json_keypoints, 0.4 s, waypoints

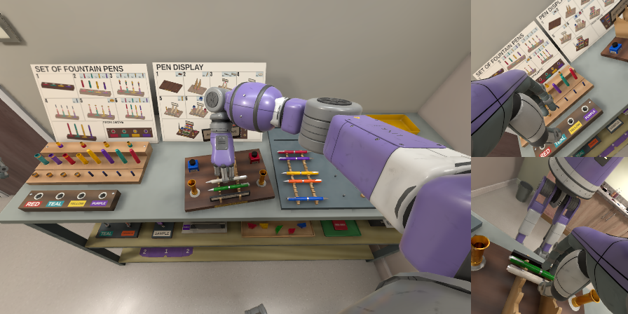R 432 -129 97, -4 1 -100, -94 33 4, 19, tips 15 30 124, 23 64 125, 7 64 125, -10 40 66. L 472 366 267, 0 0 -100, -86 50 0, 28, tips 15 -25 124, 24 -68 125, 6 -68 125, -10 -40 66. Base. Head -21 50. Camera 100 -27 590, 60 -23 -77, -36 -93 0
{"right": {"points": [436.2, -130.7, 217.4, 450.4, -135.6, 96.7, 413.5, -122.6, 98.2], "thumb": [15.2, 29.6, 124.4], "index": [23.4, 63.8, 125.3], "middle": [6.7, 63.8, 125.3], "ring": [-9.9, 40.0, 65.6]}, "left": {"points": [472.3, 366.6, 386.6, 451.3, 378.5, 266.6, 493.0, 354.2, 266.6], "thumb": [14.8, -25.0, 124.4], "index": [23.8, -68.4, 125.4], "middle": [6.0, -68.1, 125.3], "ring": [-10.2, -40.1, 66.5]}, "base": [0.0, 0.0, 0.000], "head": [-0.367, 0.873]}

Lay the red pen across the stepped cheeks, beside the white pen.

{"right": {"points": [443.0, -200.7, 227.2, 451.1, -212.4, 106.4, 431.1, -177.8, 108.3], "thumb": [15.4, 30.1, 124.3], "index": [23.4, 64.3, 125.3], "middle": [6.7, 64.1, 125.2], "ring": [-9.9, 39.9, 65.8]}, "left": {"points": [472.3, 365.7, 386.6, 451.3, 377.8, 266.6, 493.0, 353.5, 266.5], "thumb": [14.9, -24.9, 124.4], "index": [23.8, -68.3, 124.6], "middle": [6.0, -68.2, 125.4], "ring": [-10.2, -40.1, 66.6]}, "head": [-0.366, 0.871]}
